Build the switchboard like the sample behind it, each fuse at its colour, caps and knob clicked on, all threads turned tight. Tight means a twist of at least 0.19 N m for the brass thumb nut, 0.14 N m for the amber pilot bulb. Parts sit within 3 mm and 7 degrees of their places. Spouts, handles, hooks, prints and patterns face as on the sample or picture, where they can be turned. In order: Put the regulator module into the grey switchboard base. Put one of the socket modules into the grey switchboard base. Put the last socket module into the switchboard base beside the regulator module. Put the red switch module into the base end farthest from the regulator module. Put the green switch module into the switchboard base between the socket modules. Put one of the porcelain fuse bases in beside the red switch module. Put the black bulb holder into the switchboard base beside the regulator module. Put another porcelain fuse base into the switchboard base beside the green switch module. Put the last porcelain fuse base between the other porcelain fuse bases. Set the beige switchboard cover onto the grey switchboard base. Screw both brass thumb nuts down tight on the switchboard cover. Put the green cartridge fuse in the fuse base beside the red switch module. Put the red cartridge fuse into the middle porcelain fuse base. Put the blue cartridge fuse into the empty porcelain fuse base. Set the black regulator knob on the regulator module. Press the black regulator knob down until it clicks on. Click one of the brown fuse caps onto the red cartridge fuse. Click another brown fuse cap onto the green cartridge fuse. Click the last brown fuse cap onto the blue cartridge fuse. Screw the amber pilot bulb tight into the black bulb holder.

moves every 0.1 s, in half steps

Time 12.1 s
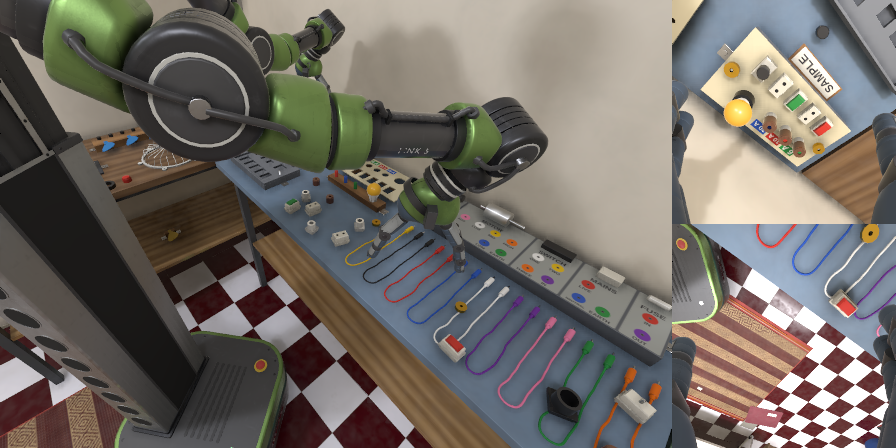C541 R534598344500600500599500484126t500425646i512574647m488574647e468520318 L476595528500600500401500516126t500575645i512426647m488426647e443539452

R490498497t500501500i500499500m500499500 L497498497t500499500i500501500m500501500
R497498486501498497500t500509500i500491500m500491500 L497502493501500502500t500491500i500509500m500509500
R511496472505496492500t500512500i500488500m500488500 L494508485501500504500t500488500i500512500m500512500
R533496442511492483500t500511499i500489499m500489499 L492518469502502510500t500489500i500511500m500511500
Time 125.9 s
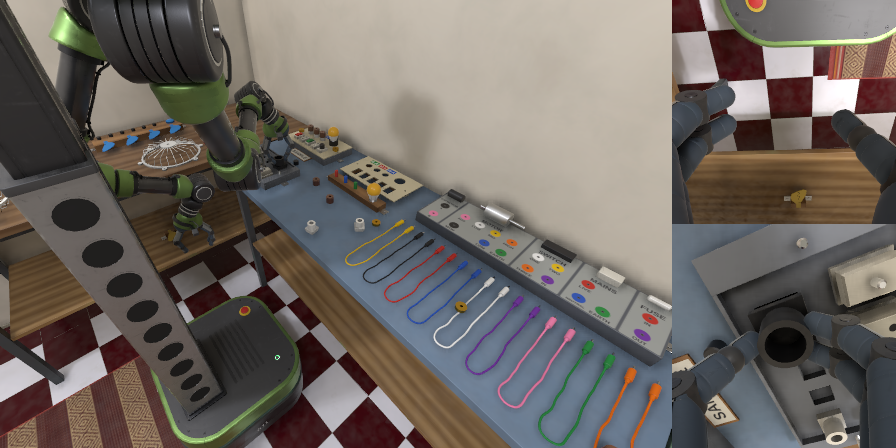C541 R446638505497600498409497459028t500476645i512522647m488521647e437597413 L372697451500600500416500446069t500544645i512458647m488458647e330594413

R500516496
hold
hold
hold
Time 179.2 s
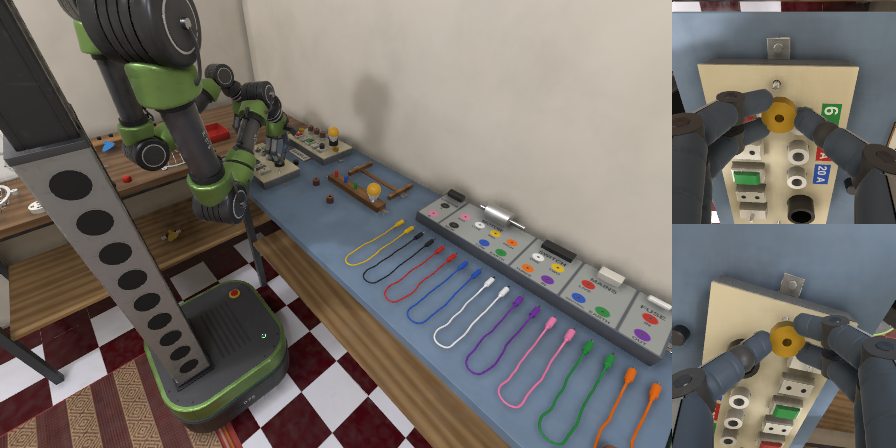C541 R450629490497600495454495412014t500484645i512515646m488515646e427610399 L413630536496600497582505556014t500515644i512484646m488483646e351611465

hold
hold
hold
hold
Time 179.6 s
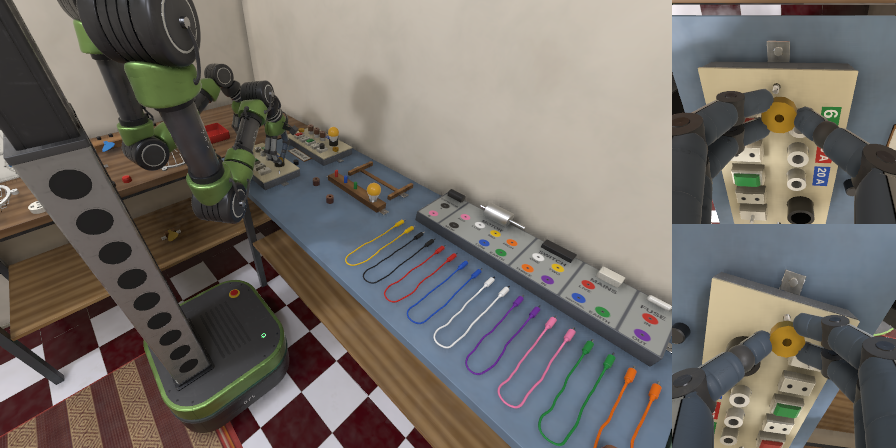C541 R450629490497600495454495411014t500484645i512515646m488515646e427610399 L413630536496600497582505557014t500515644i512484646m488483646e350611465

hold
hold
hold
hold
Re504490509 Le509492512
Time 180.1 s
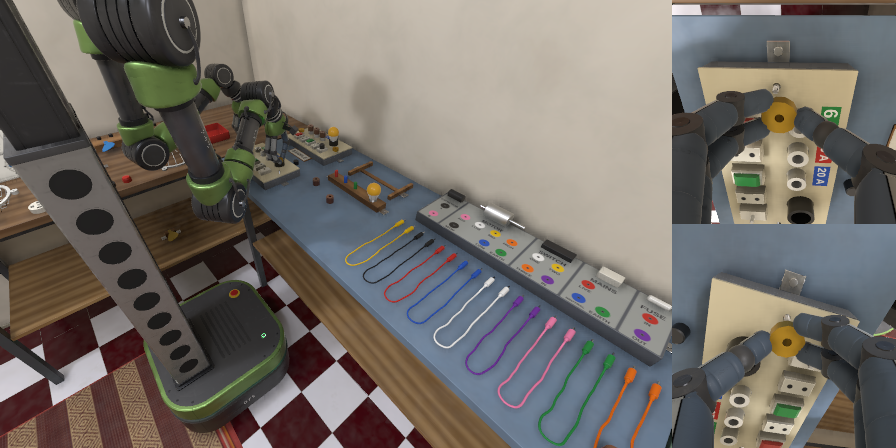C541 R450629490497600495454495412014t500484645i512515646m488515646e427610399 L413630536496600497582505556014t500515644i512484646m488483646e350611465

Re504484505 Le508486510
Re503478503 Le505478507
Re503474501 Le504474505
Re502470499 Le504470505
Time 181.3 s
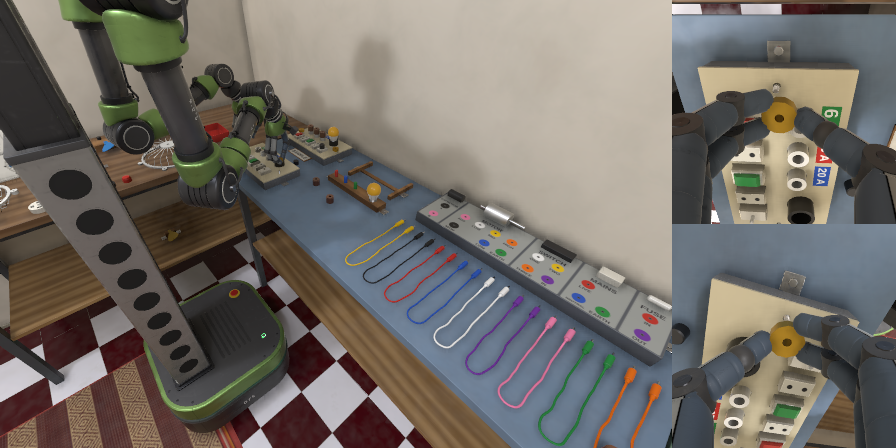C541 R450630490497600495454494412014t500484645i512515646m488515646e426594393 L413630536496600497582505556014t500515644i512484646m488483646e346594460

Re501442504 Le505444507
Re501442504 Le505444509
Re502442506 Le506444510
Re503442507 Lt500484494e508444510
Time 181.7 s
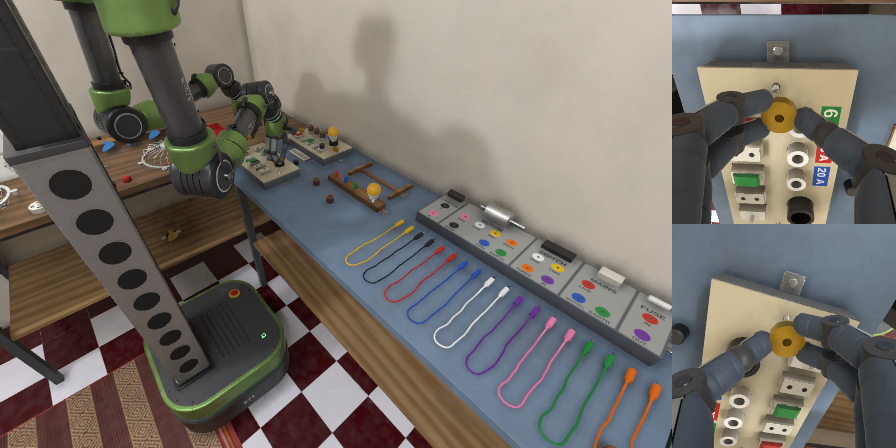C541 R450630490497600495454495411014t500484645i512515646m488515646e426586391 L413630536496600497582505556014t500515644i512484646m488483646e345585459

Re504442509 Le509444512
Re502442512 Le510444513
Re502442512 Le510446515
Re503442514 Le513446516
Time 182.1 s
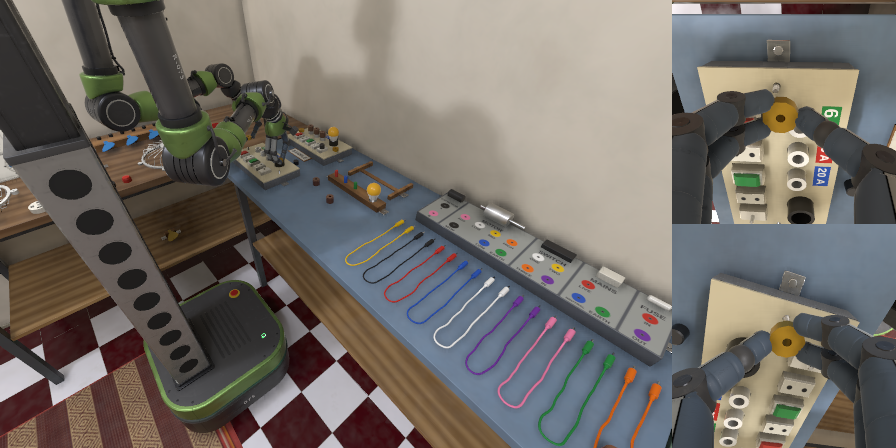C541 R450630490497600495454495411014t500484645i512515646m488515646e425577390 L413630536496600497582505557015t500516645i512485645m488484646e345576458

Re504442516 Le514446518
Re505442517 Le514446518
Re505442519 Le514446520
Re506442521 Le517446521
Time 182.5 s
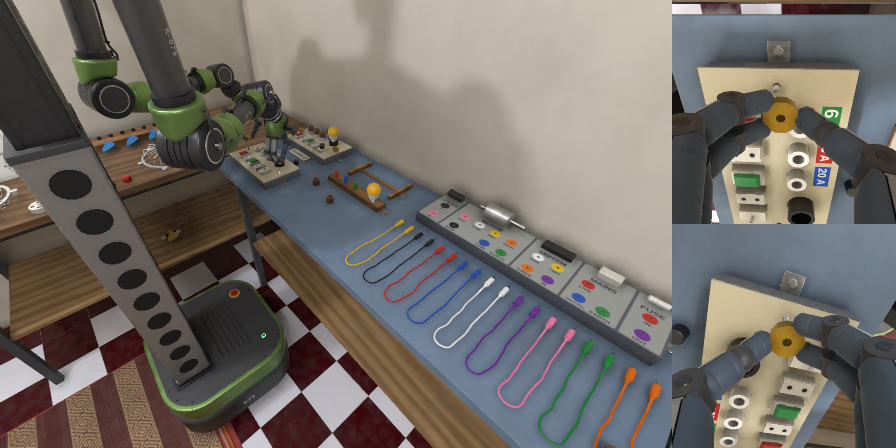C541 R450630490497600495454495411014t500484645i512515646m488515646e425568390 L413630536496600497582505556015t500516645i512485645m488484646e345567458

Re505440524 Le517446521
Ri500483493m500484493e505446524 L499498498e518452523
R499500498e505454524 Le518460523
Re505462524 Le517468521
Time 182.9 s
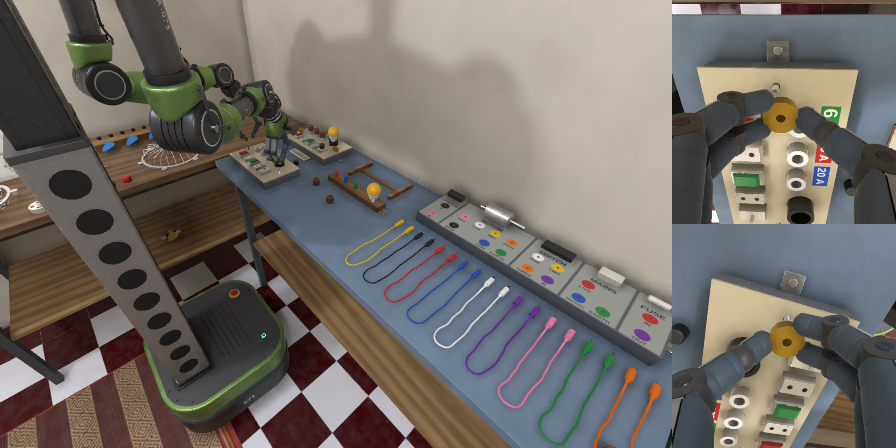C541 R450630490497600495454494412014t500484645i512515646m488515646e426559391 L413630536496600497582505556015t500516645i512485645m488484646e346558459

R499498498e504468522 Le517474521
Re506474521
hold
hold
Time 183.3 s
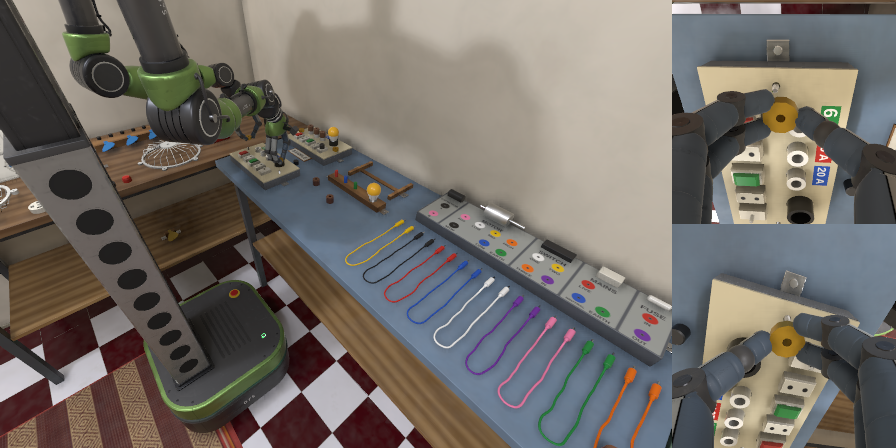C541 R450630490497600495454495411014t500484645i512515646m488515646e426555392 L413630536496600497582505557015t500516645i512485645m488484646e346554460

Re505490519 Le514496518
hold
hold
hold
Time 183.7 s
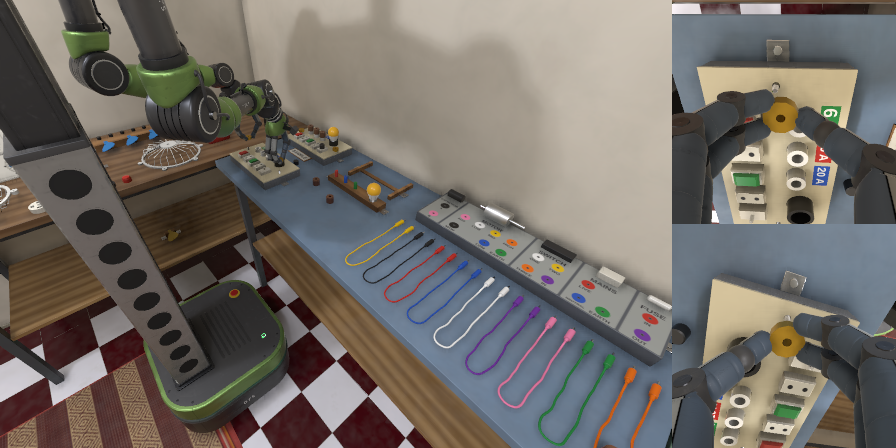C541 R450630490497600495454495411014t500484645i512515646m488515646e426554392 L413630536496600497582505557015t500516645i512485645m488484646e346554460

hold
R492506497 L492504497
R489512498 L487510494501500497500
R488520496 L484516493
R490524497 L486522492500500496500
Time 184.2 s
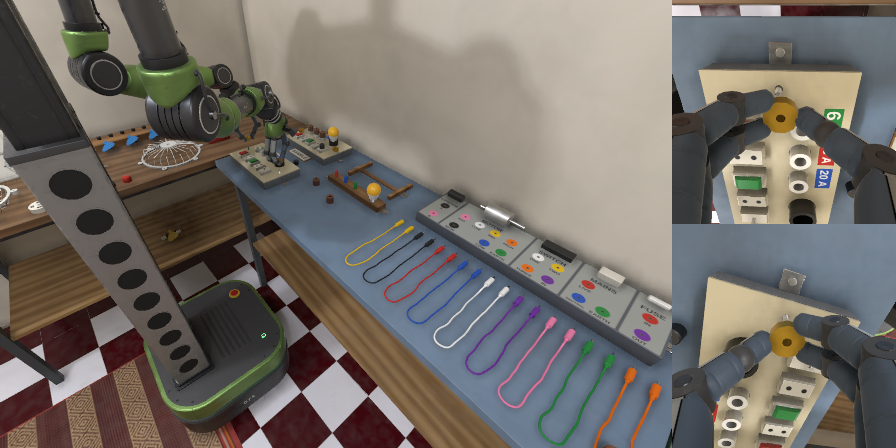C541 R449631490497600495454495411014t500484645i512515646m488515646e426554392 L412631536497600497582504557015t500516645i512485645m488484646e346553459

R492526497 L490526495
R495528498 L494528496
R497528499 L497528497t500482493i500514495m500516493
R499528498 L499528498
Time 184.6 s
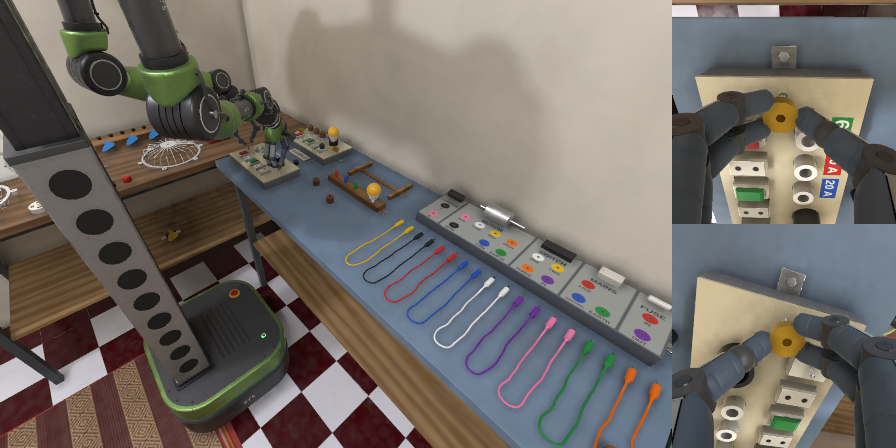C541 R448635490497600495454495412014t500484645i512515646m488515646e426554393 L411635535498600497582503556014t500516645i512485645m488484645e346553459

R499528498 L499528496
R499526496500506500500 L499526498500504500500
R499518496500530500500 L499518496500530500500
R499510496500560500500 L499510496500562500500
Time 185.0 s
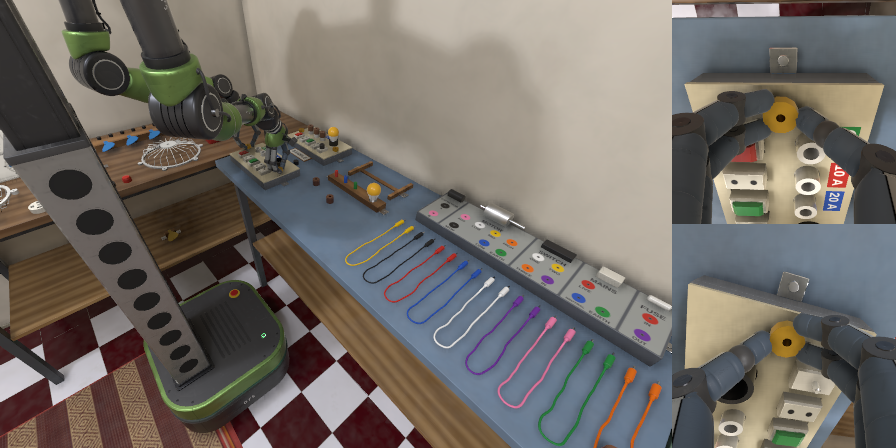C541 R449639490497600495451494413014t500484645i512515646m488515646e426554395 L411639535498600497584503554014t500516645i512485645m488484645e347554460

R499504496500598500500 L499504496500598500500
R498502494501624497500 L498502494502626499500
R500502494500642496500 L498502494501642497500
R500502494502650495500 L498502494501652497500
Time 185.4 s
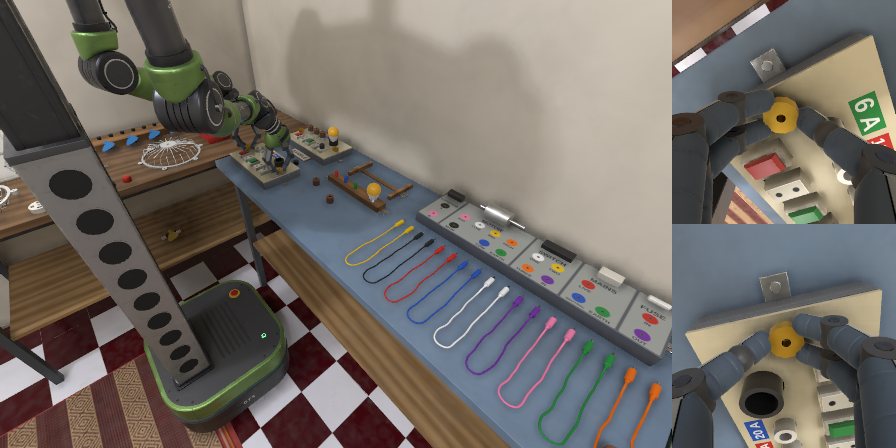C541 R449640490495600498411494454014t500484645i512514646m488515645e426553400 L411639535496600500600504499014t500516645i512485645m488484645e351554464

R498502494500654494500 L498502494501654497500
R498502494500654496500 L498502494499656498500
R498502494497654497500 L498502494497654499500
R497502493497654499500 L498500494498654501500
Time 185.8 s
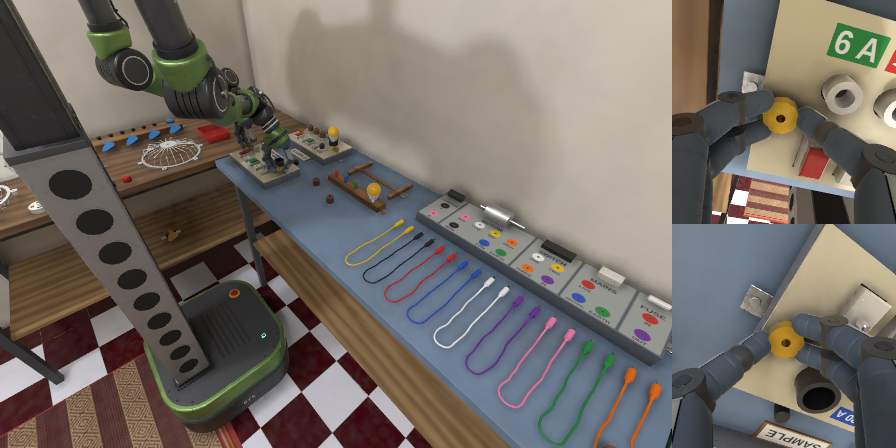C541 R449640489497600502406496534014t500484645i512514645m488514645e426550412 L411640534498600503567504426014t500516645i512485645m488484645e356554474

R495502493496654500500 L496500495498654501500
R495500493498652501500 L496500495498654501500
R493500494498652501500 L496500495497654503500
R493500494499652503500 L496500495499654503500
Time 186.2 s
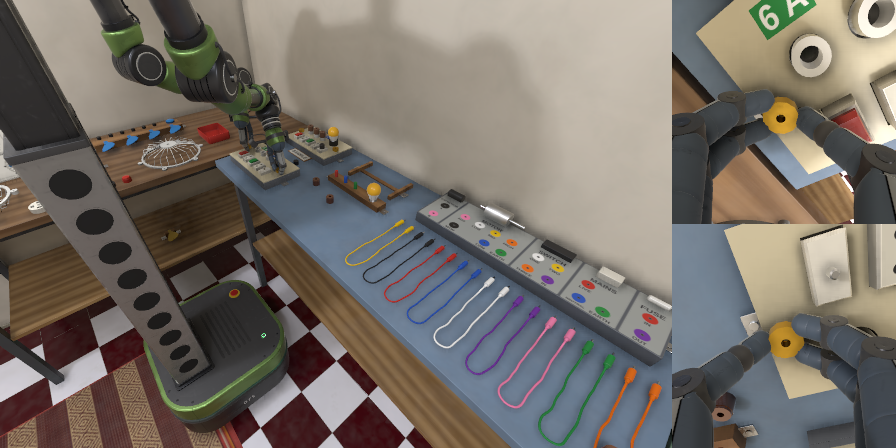C541 R448640489500600504460496592014t500483645i512514645m488514645e429546424 L410640534501600504492504400014t500516645i512485645m488484645e362553481

R493500494497654503500 L494500496499654503500
R493500494500654504500 L495500498499656503500
R492500497499654503500 L495500498499656503500
R492500497499654503500 L495502498501656504500
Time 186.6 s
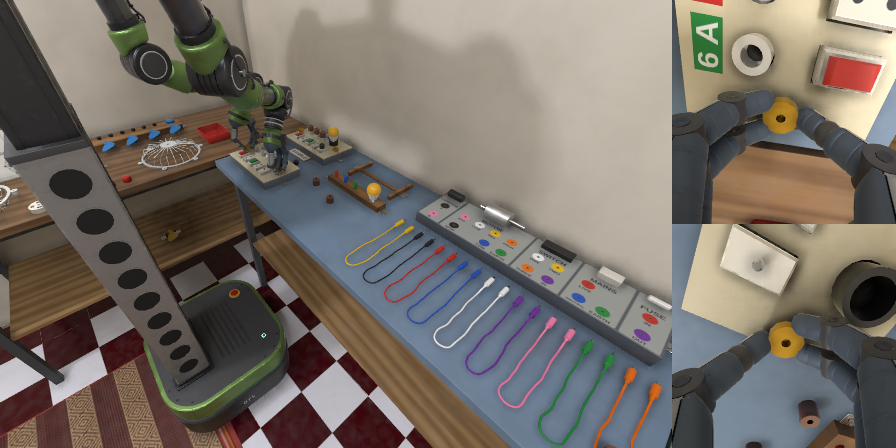C541 R448640489502600503540496592014t500483645i512514645m488514645e434545426 L410640534503600502421504438014t500516645i512485645m488484645e365553482

R493500498500654504500 L497502497501654502500
R493502498501654504500 L497502499501654504500
R496502500501654504500 L497500499501654502500
R496502500503654503500 L497502499503656501500
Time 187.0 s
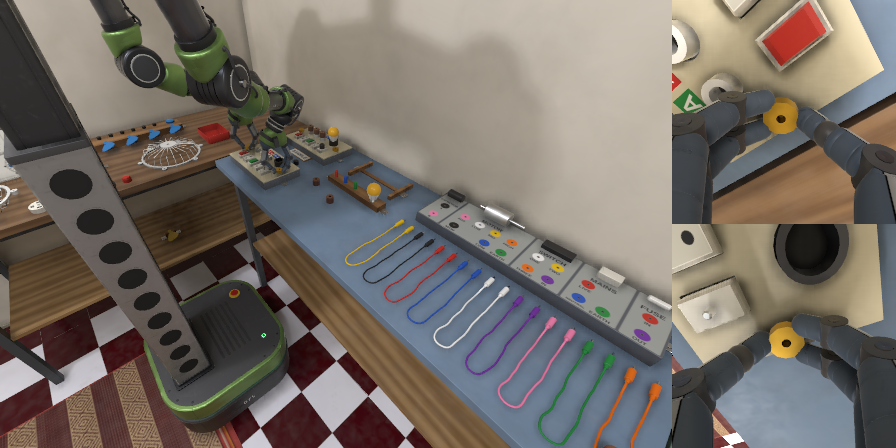C541 R448640489504600500594496534014t500484645i512514645m488515645e435548418 L410640535503600499401504515014t500516645i512485645m488484645e362554477

R496502501503654503500 L497502499503656501500
R496502501503654501500 L497502499503656501500
R496502501502654499500 L499500498502656499500
R498502501500654500500t500519492i500485494m500485495 L499502498500654500500
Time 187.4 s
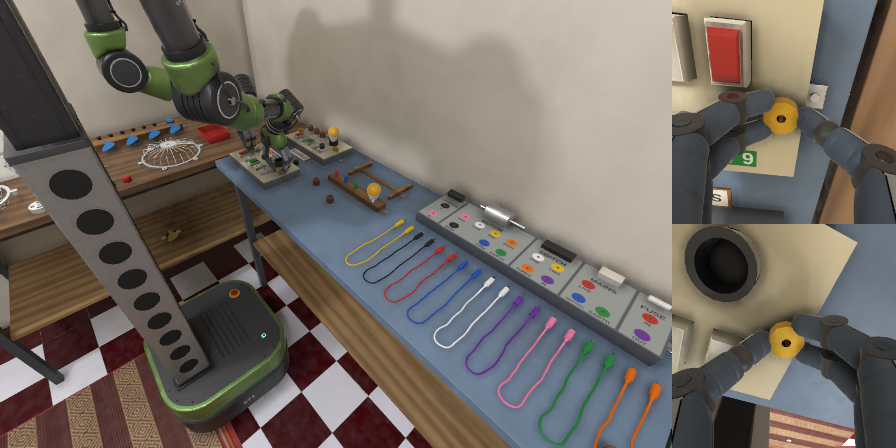C541 R448640490503600498589496454014t500484645i512514645m488515645e432552405 L410640535502600496445504583014t500516645i512485645m488485645e353554469

R498502501502648499500 L499502498499650498500t500481492i500513495m500514495
R500502500502642499500 L499502498499642498500
R500502500501630497500 L499502498499630498500
R500502500502616499500 L499502496501616497500
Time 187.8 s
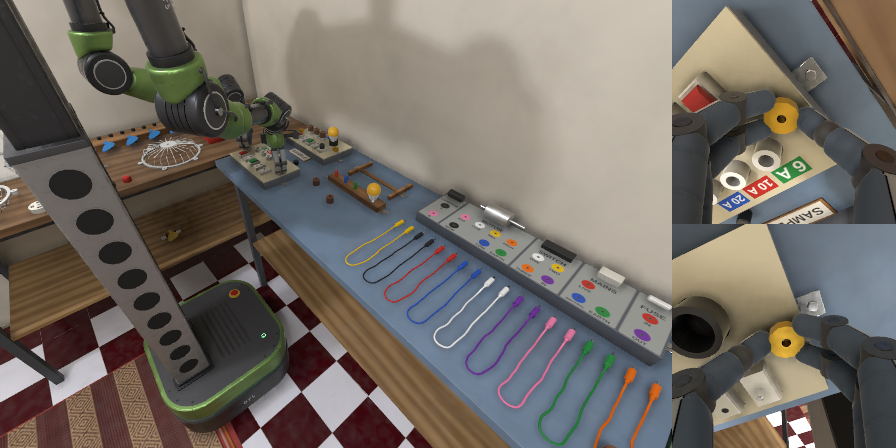C541 R448640490501600494531494405014t500484645i512514646m488515646e428554396 L411640535499600494519506598014t500516645i512485645m488485645e347554463

R500502500502586499500 L499500498504586499500
L499500498504552499500
R497502499502524499500
hold
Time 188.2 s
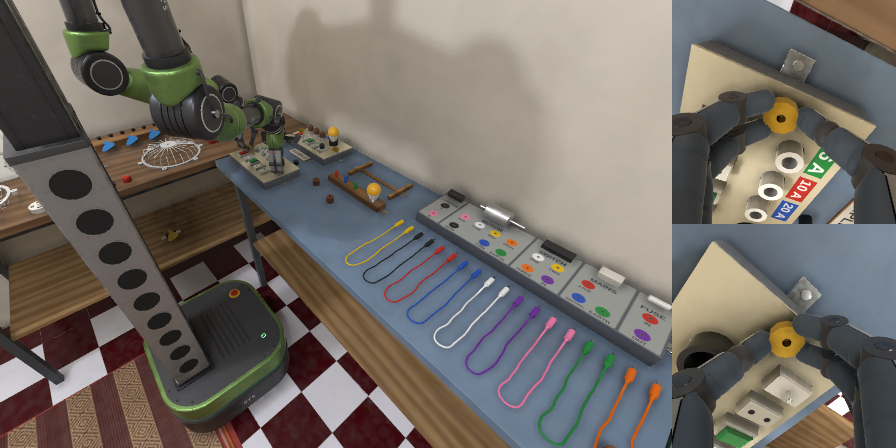C541 R448640490499600495495495400014t500484645i512514646m488515646e427554394 L411640535497600496553505585014t500516645i512485645m488484646e346554461

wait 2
Rt500517493i500486494m500486494 Lt500483492i500512495m500513494
Rt500508497i500493498m500494498 Lt500492497i500505498m500506498
Rt500499500i500501500m500501500 Lt500501500i500499500m500499500
Rt500498500i500501500m500502500 Lt500502500i500498500m500498500
Rt500497500i500502500m500502500 Lt500503500i500497500m500498500
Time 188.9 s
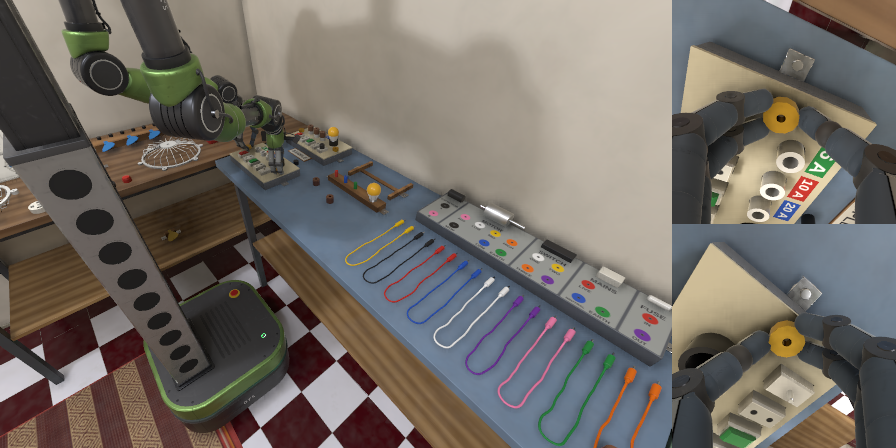C541 R448640490499600495493495400017t500482645i512516646m488517646e427554394 L411640535497600496554505584018t500518645i512483646m488482646e346554461

Rt500496500i500503500m500503500 L497502499t500503500i500497500m500497500
Rt500495500i500505500m500505500 Lt500503500i500497500m500497500
Rt500497500i500505500 Lm500497500
Rt500498500 Lt500502500m500499500
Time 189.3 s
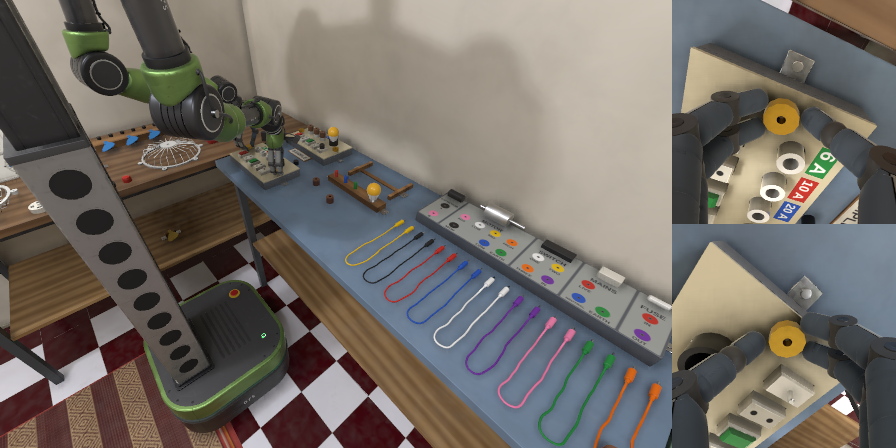C541 R448640490499600495493495400027t500477645i512521646m488521646e427554394 L411640535497600496554505584025t500522645i512480646m488479646e346554461

R499496496500480500500 L499498496500480500500t500502500i500498500m500499500
R497492497500450500500 L497494497500452500500i500498501
R497490497502416499500 L497490497500418500500m500499501
R497490497503392501500 L497490497502392499500
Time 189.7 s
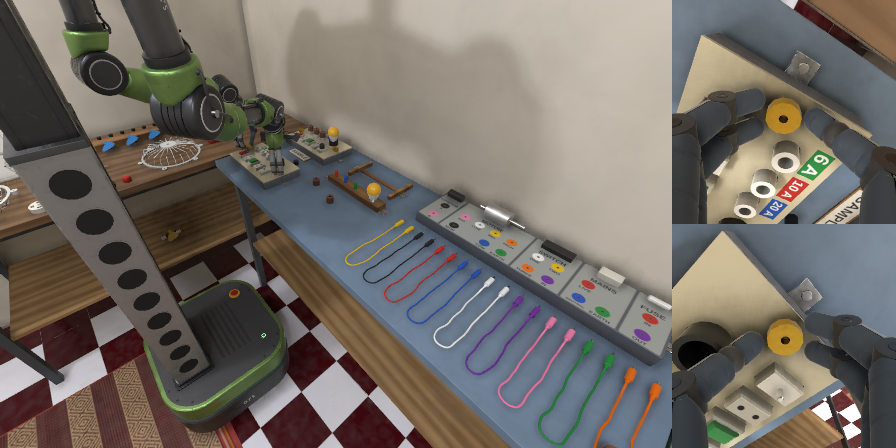C541 R448639490501600494513494401029t500477645i512523646m488522646e427554395 L410639535498600495537506593028t500523645i512478647m488478646e346554461

R496492500504374500500 L497492499504374499500
R496494500505362502500 L497496499504362500500
R496496500505354502500 L498498501505356502500
R497496499504352505500 L500498500505352502500
